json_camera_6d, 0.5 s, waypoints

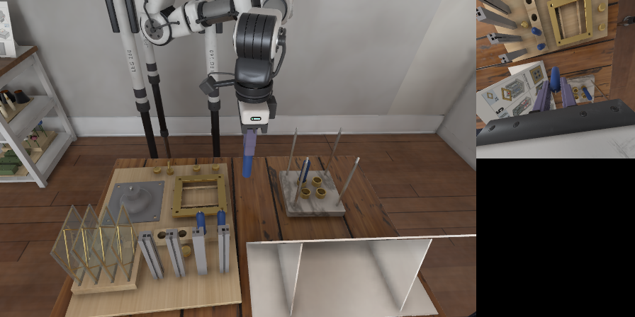R 23 -28 569, -3 74 67, -8 -67 74, 20. Base. Camera 646, 3 -74 -67
{"arm": {"position": [0.023, -0.028, 0.569], "rotation": [-0.997, 0.029, -0.078, -0.077, -0.670, 0.738], "gripper": 0.020}, "base": [0.000, 0.000, 0.000]}

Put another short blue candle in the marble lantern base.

{"arm": {"position": [0.178, -0.090, 0.587], "rotation": [-0.997, 0.032, -0.075, -0.077, -0.671, 0.737], "gripper": 0.000}, "base": [0.000, 0.000, 0.000]}
